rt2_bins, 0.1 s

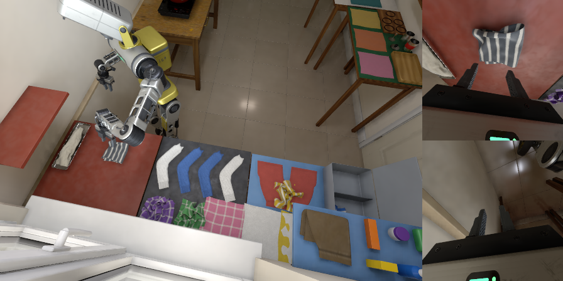R 223 -346 757, 18 0 -98, -49 87 -9, 29. L 415 156 898, 35 9 -93, -38 93 -6, 63. Base. Camera 296 912 1980, -29 -33 -90, -77 64 2

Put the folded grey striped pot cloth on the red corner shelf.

0 128 128 128 128 128 128 187 131 129 125 124 133 141 110 128 128 128
